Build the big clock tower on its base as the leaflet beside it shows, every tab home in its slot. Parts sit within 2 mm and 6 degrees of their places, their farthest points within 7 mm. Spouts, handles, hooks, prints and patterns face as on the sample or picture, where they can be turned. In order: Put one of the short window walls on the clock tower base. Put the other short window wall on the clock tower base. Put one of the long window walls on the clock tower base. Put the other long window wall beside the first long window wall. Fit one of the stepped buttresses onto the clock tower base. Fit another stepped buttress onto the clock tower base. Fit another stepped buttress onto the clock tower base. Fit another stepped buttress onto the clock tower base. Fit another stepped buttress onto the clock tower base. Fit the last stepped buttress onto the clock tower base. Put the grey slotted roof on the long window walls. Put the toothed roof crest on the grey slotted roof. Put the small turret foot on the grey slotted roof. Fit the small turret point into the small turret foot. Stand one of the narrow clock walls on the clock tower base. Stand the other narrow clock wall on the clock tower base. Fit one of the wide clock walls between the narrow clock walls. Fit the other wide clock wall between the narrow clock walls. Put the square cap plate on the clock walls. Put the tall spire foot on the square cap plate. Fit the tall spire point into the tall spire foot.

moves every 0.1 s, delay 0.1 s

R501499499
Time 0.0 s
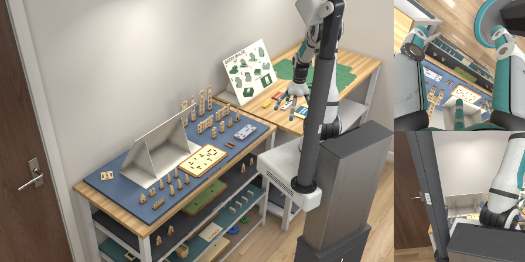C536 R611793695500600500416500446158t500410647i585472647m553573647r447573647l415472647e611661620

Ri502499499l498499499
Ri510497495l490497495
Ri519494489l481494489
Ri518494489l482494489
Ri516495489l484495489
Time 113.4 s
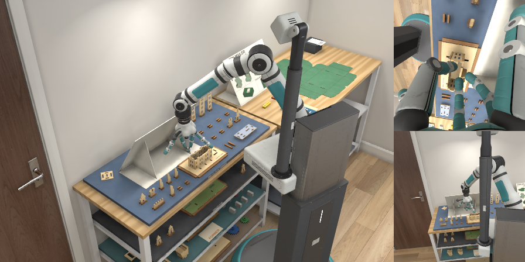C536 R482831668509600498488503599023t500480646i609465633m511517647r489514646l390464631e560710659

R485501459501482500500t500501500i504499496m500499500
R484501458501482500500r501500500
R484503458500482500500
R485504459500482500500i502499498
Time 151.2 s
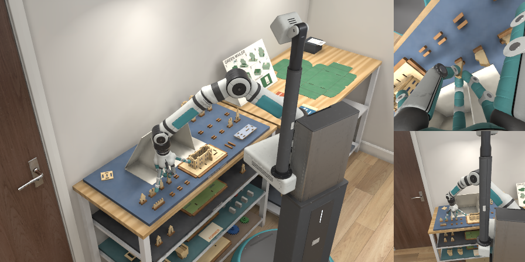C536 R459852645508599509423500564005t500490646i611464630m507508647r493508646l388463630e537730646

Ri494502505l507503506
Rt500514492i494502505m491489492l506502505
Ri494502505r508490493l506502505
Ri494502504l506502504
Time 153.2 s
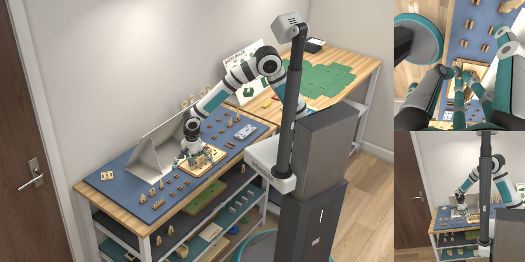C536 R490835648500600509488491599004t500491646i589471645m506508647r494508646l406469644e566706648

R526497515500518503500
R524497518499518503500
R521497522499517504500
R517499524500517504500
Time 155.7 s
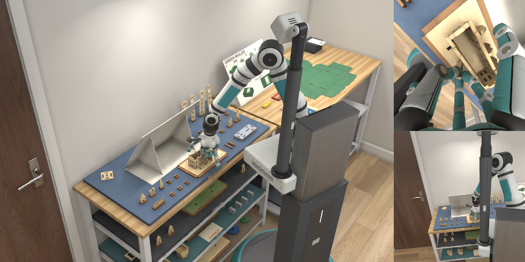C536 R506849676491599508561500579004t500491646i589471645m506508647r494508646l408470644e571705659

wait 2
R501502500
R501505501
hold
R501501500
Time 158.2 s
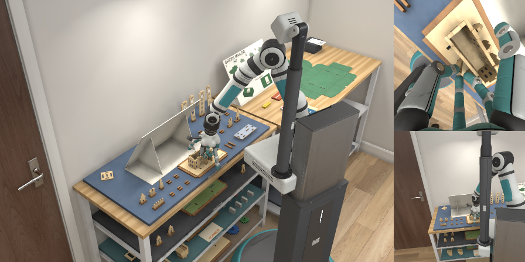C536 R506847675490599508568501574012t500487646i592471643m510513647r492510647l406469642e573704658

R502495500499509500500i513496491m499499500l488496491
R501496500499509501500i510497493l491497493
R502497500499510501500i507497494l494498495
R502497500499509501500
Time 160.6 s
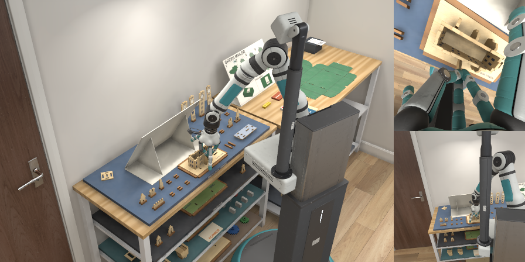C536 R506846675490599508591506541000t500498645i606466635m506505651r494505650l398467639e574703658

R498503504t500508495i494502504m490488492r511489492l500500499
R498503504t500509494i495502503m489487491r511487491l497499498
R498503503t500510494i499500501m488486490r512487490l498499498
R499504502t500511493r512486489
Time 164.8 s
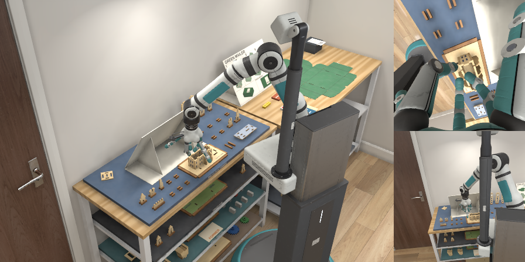C536 R486831662498600509539493592021t500482647i611464630m511515647r489515647l387463629e569705653

R481500485500482498500
R481500485500481497500
R482501485500481497500
R482501485500482497500
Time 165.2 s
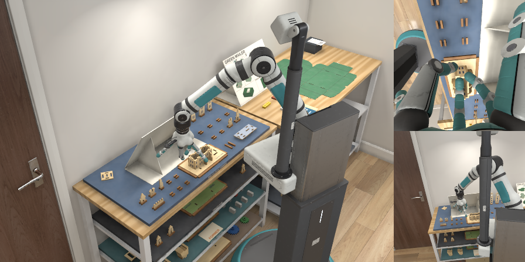C536 R477832655500600509511491599021t500482647i612464630m511515647r489515647l387463629e561709651

R481501486500482497500
R481502485500482497500
R482502485500482498500
R482503485499482498500
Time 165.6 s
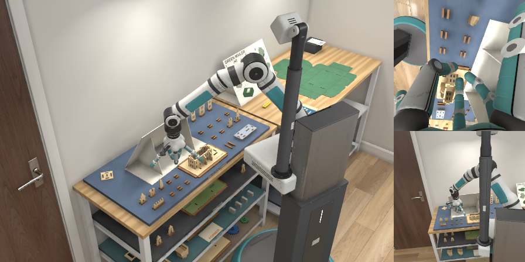C536 R468833648502600509483491598021t500482647i612464630m511515647r489515647l387463629e553714648

R482504486499481497500
R482505486500481497500
R482506486499482497500
R483507486499482497500
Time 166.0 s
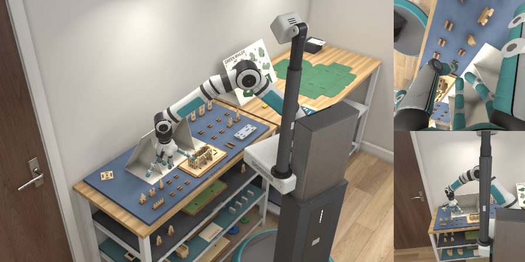C536 R459835641504599509455494589021t500482647i612464630m511515647r489515647l387463629e546721645

R484510487499482497500
R486513488499482497500
R489516490499483498500
R494516494499486498500
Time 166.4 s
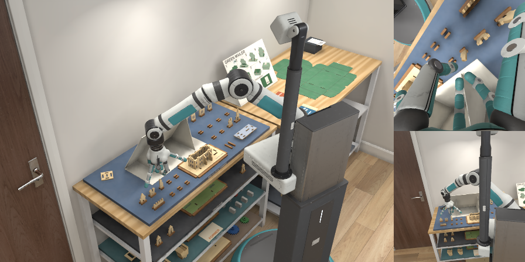C536 R452841636507599510432498573021t500482647i612464630m511515647r489515647l387463629e538729642

R498513498499491499500
R500506500499496500500
hold
R502499500
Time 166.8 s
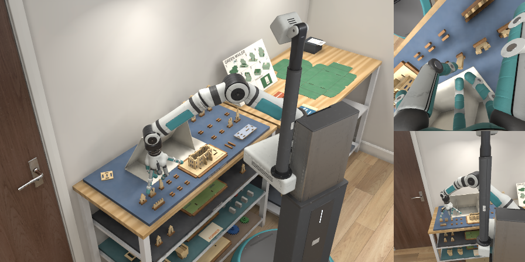C536 R451845635508599509423500564021t500482647i612464630m511515647r489515647l387463629e535734642

hold
R501499500
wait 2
R501506500
R501513500
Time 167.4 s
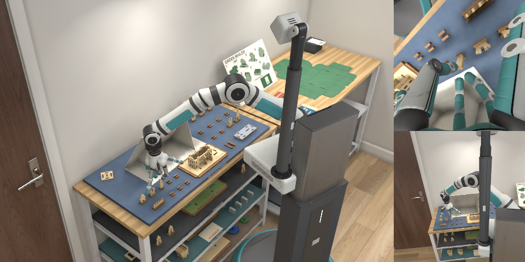C536 R451845635508599509424500564021t500482647i612464630m511515647r489515647l387463629e535733642

R501515500
R501513500
R502508500
hold
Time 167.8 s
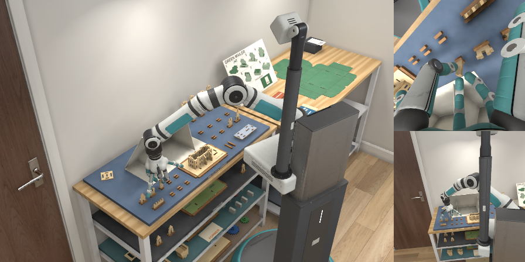C536 R451852635508599509424500565021t500482647i612464630m511515647r489515647l387463629e533736641

hold
Rt500502500m499498500r501498500
Rt500505500m497496500r503496500
Rt500505500m497496500r503496500
Rt500505500m496495500r503496500
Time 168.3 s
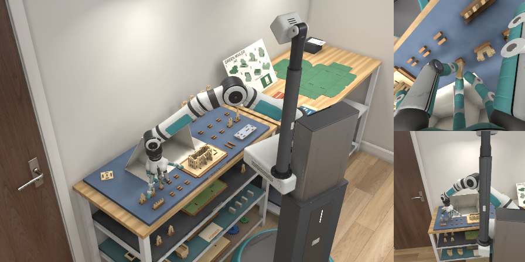C536 R451853635508599509424500565017t500484647i612464630m510513647r490514647l387463629e533737641

Rt500505500m496495500r503495500
Rt500505500m496495500r503495500
Rt500505499m495494501r504495499
Rt500503498m497496497r503497498
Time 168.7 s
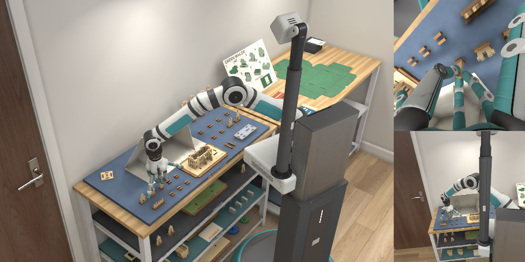C536 R451852635508599509424500565007t500489647i612464630m507509648r493509648l387463629e533737641

Rt500509494i499501501m494492492r506493494l504501503
Rt500514490i496502503m491488488r509489491l506502505
Rt500516490i493502506m490487489r509489491l506502505
Rt500515491i494502505l506502505
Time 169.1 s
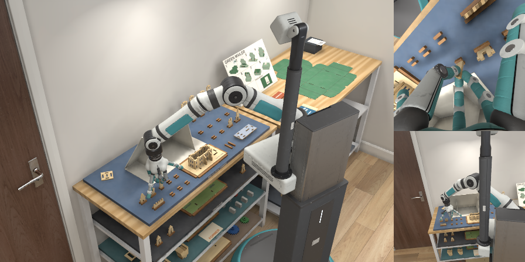C536 R451853635508599509424500565004t500491646i609465633m506508647r494508647l390464632e533737641

Ri496501503l506502505
Rt500514491i497501502l506502505
Ri498501502l506502504
R501497500l506502504
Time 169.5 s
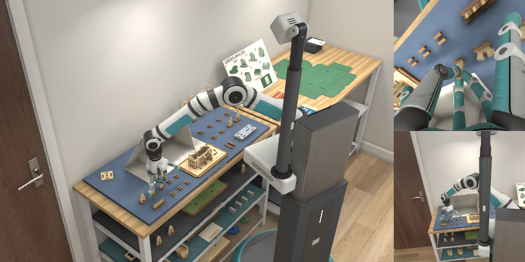C536 R451853635508599509424500565003t500491646i601467639m506508647r494508647l397466637e533737641

R501491500r508489492l506502504
R502484500l507502504
R506480500501506501500i499500500l506502503
R511479500501512502500
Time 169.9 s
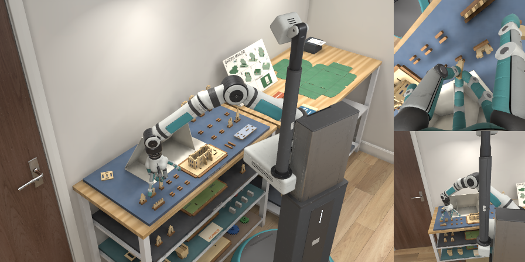C536 R451849635507599509424500565003t500491646i600468640m506508647r494508647l404469642e534735641

R519480500501515503500i498501501l504502502
R525482501501517503500i495501503
R528485501501518504500
R530489501501518504500
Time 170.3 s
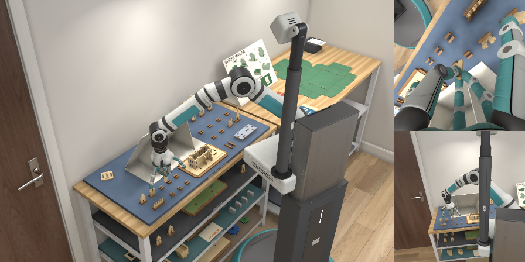C536 R458841635505599509440496580003t500491646i597469641m506508647r494508647l410471645e542725642

R531491501501518503500
R531492502500518503500
R530493504500518503500
R530494505500517503500
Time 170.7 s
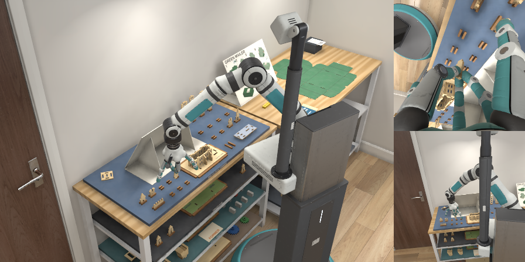C536 R471837636502600509465492593003t500491646i594469643m506508647r494508647l410471645e553715643

R530495507500517503500
R530496510500518503500
R528496513500518503500
R527496516500518503500
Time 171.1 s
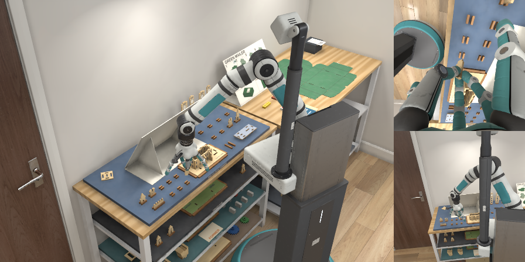C536 R484835639499600509492491599003t500491646i594469643m506508647r494508647l410471645e563708645

R524497519499518503500
R521498522499517504500
R518500525500517503500
R515501527500518503500
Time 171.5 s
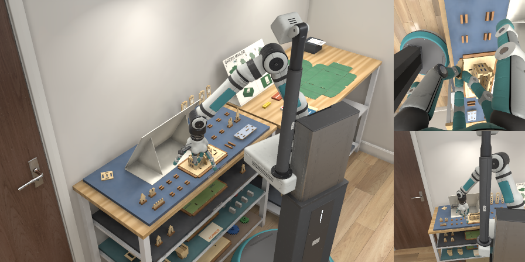C536 R494834648496600508520493598003t500491646i594469643m506508647r494508647l410471645e573703649

R512504528499518503500
R511506528499518503500
R509511525499517503500
R507516521499516504500
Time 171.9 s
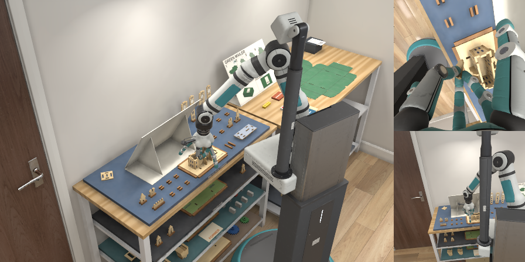C536 R500836660494599508546496589003t500491646i594469643m506508647r494508647l410471645e576702652

R504517513499513503500
R502515506499509502500
R501508501500505501500
hold
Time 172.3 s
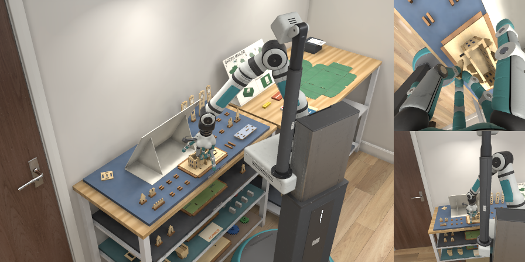C536 R501843666491599507563500578003t500491646i594469643m506508647r494508647l410471645e573703655

R501499500
hold
hold
hold
R498503503498499499500
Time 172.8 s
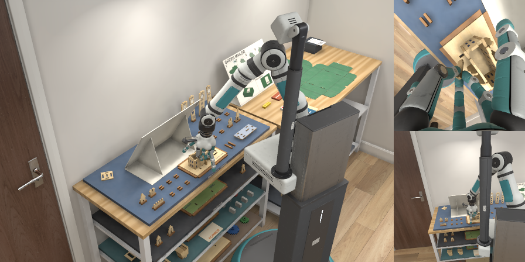C536 R501844666491599508564500577003t500491646i594469643m506508647r494508647l410471645e572704655

R495507506497499498500
R496511505497500498500
R499512502
R501507501i499501500m489487490r507489493
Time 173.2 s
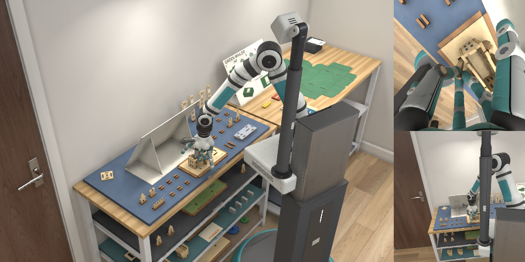C536 R499847668494600505564501577003t500491646i594469643m506508647r494508647l410471645e568706656

hold
hold
Ri497501501r508489492
hold
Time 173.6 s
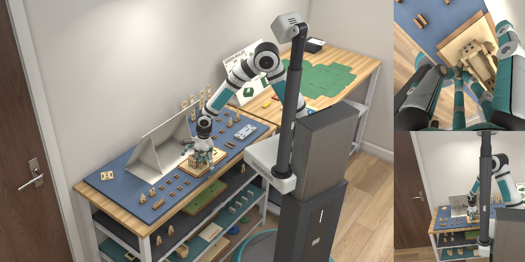C536 R499849668494600504564501577003t500491646i591471644m506508647r493508647l410471645e566707657

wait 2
R501500500501499499500
R500501499
R500503499501499499500
R501504500
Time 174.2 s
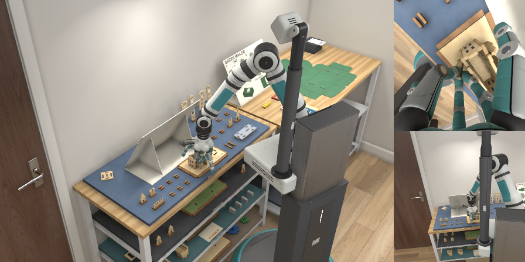C536 R499850668495600505563499578003t500491646i590471645m506508647r493508647l410471645e565707657

R501503500
hold
hold
R501500500t500517489m488484487r510487490l499500500
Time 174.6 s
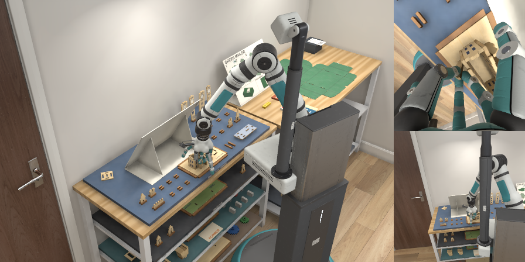C536 R499851668495600506563499578003t500491646i590471645m505508647r494508647l410471645e564708657

Ri501500500m489485488l499499499
Rt500506497m496495496r503496497l500500499
Rt500499500i499500500m500501500r499500500l501500500
Ri499500500m500501500r499501500
Rt500499500m501501500
Rr500501500
Rt500498500m502502500r499502500
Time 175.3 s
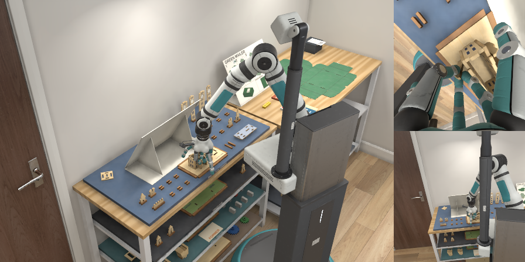C536 R499851668495600506563499578007t500489647i590471645m506509647r492509647l411471645e564708657

Rt500497499m503503500
hold
Rt500499500m503504501
R501498501t500501500m504504502
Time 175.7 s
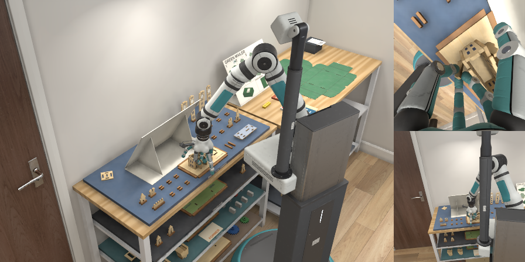C536 R499851668495600506563498578010t500486646i590471645m506509646r491511647l411471645e564708657

R502493500500503501500m504504502
R503489499500506501500
R503489498500508501500i504499498l496499498
R502492498500509502500t500499501i512496494m499499500l486496492
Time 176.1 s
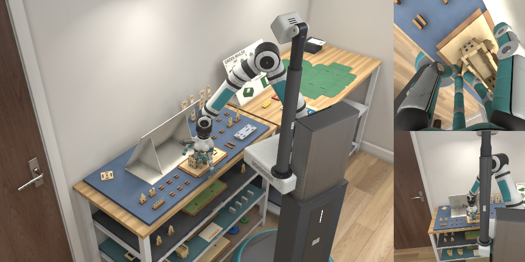C536 R500848667495600506567499574013t500487646i590471645m510513647r491511647l411471645e567706656

R502494499500509502500i513496492r501500499l484495491
R502495499500509501500i515495490m499498499l485495490
R502496499499509501500i512496491m499499499l490496492
R502497500499509502500i509497493
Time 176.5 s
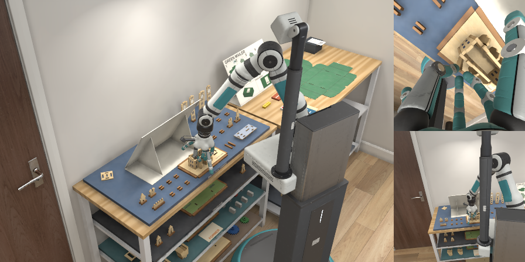C536 R500846667493600507577501564012t500486647i606466635m509512647r492511646l393465635e569705656

R502497500500509502500l494498494
R501497500500509501500i502499498l496499497
R501497499500509501500l496499496
R501497499500509502500
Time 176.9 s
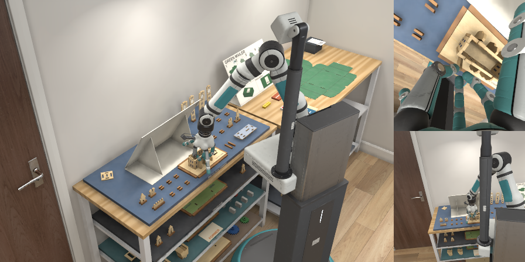C536 R500845667492599507585503552012t500486647i612464630m508511647r492511646l390464632e571704655

R502498500500509502500i501500499
R502498500500508501500l498499498
hold
hold
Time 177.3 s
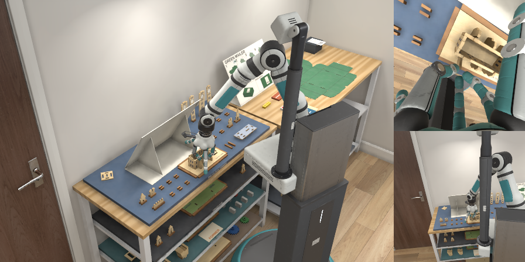C536 R500844667491599508591505541012t500486647i611464631m508511647r492511646l388463629e572704655

Ri502499498
Rt500504499m498497500r502498500
Rt500506499m497496500r503497500
Rt500505500i501500499m497496500r503497500
Rt500504500m496495499r503496500
